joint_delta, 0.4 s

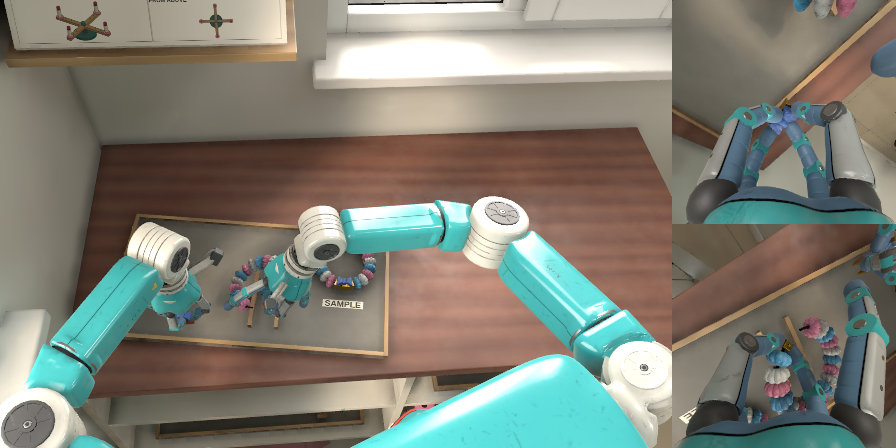R joints 83 18 -64 80 81 -70 83, 476 106 94, 7 45 -89, 99 -13 2, 6, tips 0 -9 123, 76 0 122, 0 10 123, -76 0 122. L joints 83 57 -72 91 -87 88 -68, 518 250 97, 1 0 -100, -49 -87 -1, 26, tips 0 19 123, 11 0 122, 0 -21 122, -11 0 123. Torso joints 367. Base. Camera -18 250 1080, 50 -28 -82, -43 -90 4

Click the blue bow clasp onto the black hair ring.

R498497495501491504505494t500506497i499500500m500487493r501500500 L499502500503500500501486t500494498i495500498m499510496r507500496 B500500500
